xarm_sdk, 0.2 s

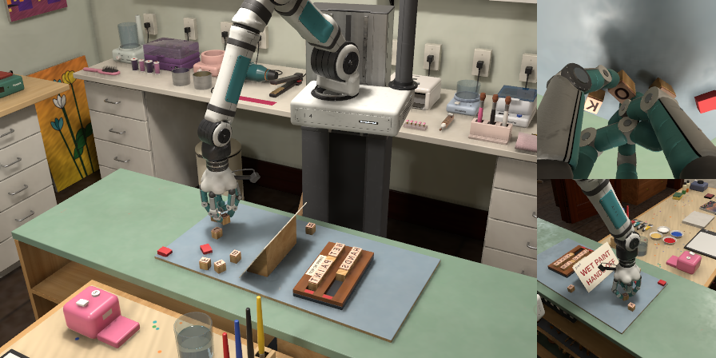R 484 -200 52, -1 0 -100, 82 -57 0, 18, tips 0 -26 148, -14 4 118, 7 10 148, -7 11 148, 20 7 91. Base. Camera 1795 496 927, -82 -34 -46, -37 93 -4
arm.set_servo_cartesian([484.1, -199.6, 52.1, -179.8, 0.3, 55.1])
arm.set_gripper_position(94)
arm.move_thumb(0.0, -25.7, 147.6)
arm.move_index(-13.9, 4.2, 118.4)
arm.move_middle(6.7, 10.0, 147.6)
arm.move_ring(-7.0, 10.5, 147.7)
arm.move_little(19.9, 7.0, 91.4)
base.move(0.0, 0.0, 0.0)

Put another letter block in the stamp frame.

arm.set_servo_cartesian([492.5, -181.6, 93.6, -179.6, 0.2, 52.6])
arm.set_gripper_position(16)
arm.move_thumb(0.0, -18.8, 144.6)
arm.move_index(-16.7, 5.3, 114.8)
arm.move_middle(3.6, 4.3, 144.3)
arm.move_ring(-4.9, 6.6, 145.6)
arm.move_little(19.6, 6.6, 93.0)
base.move(0.0, 0.2, 0.0)
